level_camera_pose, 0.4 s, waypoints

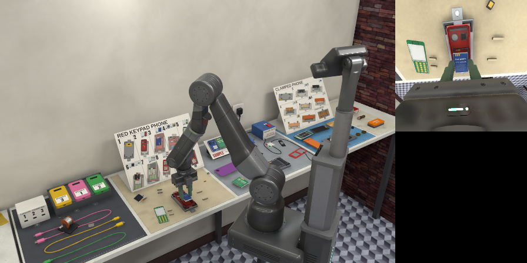R -85 1053 1362, 2 100 -4, 85 0 52, 33. Base. Camera 1931, -1 47 88, 100 3 0
R479763591502600496585500552033 B500500500

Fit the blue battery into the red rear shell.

R479768591505600492585500552028
